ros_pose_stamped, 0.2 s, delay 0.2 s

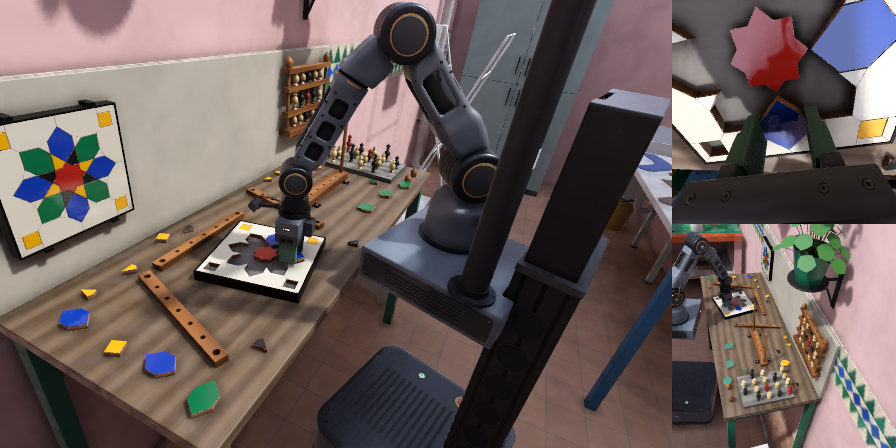R 328 258 44, 1 0 -100, 47 -88 0, 42. Base. Camera -200 799 561, 52 -69 -50, -76 -64 10
pose: {position: {x: 0.3284, y: 0.2583, z: 0.0437}, orientation: {x: -0.970, y: -0.243, z: -0.004, w: 0.001}}
gripper: {position: 0.0416}
base: {forward: 0.0000, left: 0.0000, turn_left: 0.000}

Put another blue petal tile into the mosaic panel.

pose: {position: {x: 0.3277, y: 0.2582, z: 0.0368}, orientation: {x: -0.970, y: -0.242, z: -0.004, w: 0.001}}
gripper: {position: 0.0316}
